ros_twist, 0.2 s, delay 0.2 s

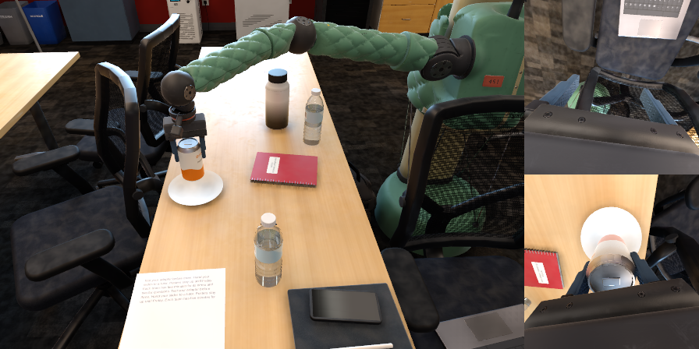R 511 -1118 132, 0 0 -100, 18 -98 0, 65. L 706 -128 146, 0 0 -100, 0 -100 0, 110. Camera 1356 -932 737, -78 2 -63, 3 100 -1

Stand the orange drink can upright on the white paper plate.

right_twist: {linear: {x: 0.001, y: 0.000, z: 0.000}, angular: {x: 0.00, y: 0.00, z: 0.00}}
right_gripper: {position: 0.050}
left_twist: {linear: {x: 0.000, y: 0.003, z: 0.001}, angular: {x: 0.00, y: 0.00, z: 0.00}}
left_gripper: {position: 0.110}
